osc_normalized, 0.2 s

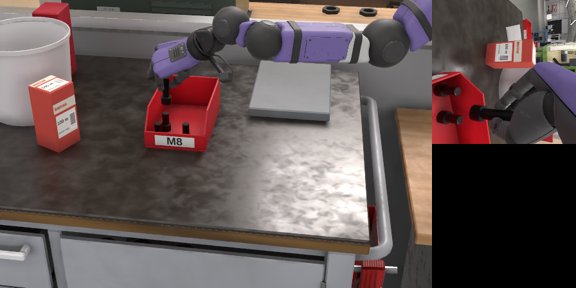R 737 83 1105, 25 -57 -78, 92 40 1, 9, tips 16 37 122, 21 62 123, 4 60 123, -12 56 120, -28 58 107. Base. Camera 416 1378 1735, 14 -85 -51, -99 -16 -1

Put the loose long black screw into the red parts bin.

[-0.048, -0.201, 0.056, -0.007, 0.007, -0.217, 1.00, 0.000, 0.000, 0.000, 0.000, 0.000, 0.000, 0.000, 0.000, 0.000, 0.000, 0.000, 0.000, 0.000, 0.000, 0.000, 0.000, 0.000, 0.000]
